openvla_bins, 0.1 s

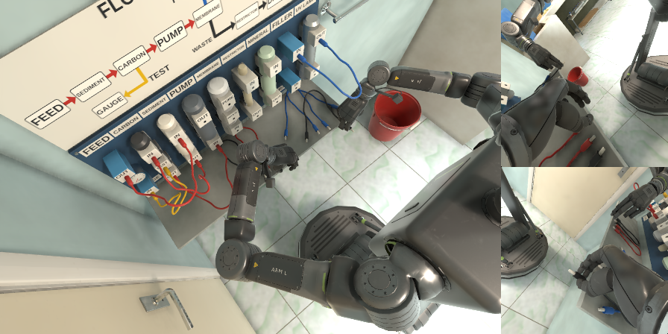R 379 -163 1055, 11 36 93, -73 66 -17, 9, tips 15 34 124, 23 58 125, 7 57 126, -10 41 58, -21 41 52. L 126 4 977, 11 37 92, -93 37 -4, 21, tips 15 -29 124, 24 -65 125, 6 -65 125, -10 -40 66, -21 -39 59. Base. Camera 972, -11 -36 -92

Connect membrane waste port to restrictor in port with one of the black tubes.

128 128 128 128 128 128 29 128 128 128 128 129 128 128 129 128 128 128 128 128 128 128 139 107 137 129 132 134 56 128 128 128 128 128 128 128 128 128 128 128 128 128 128 128 128 128 128
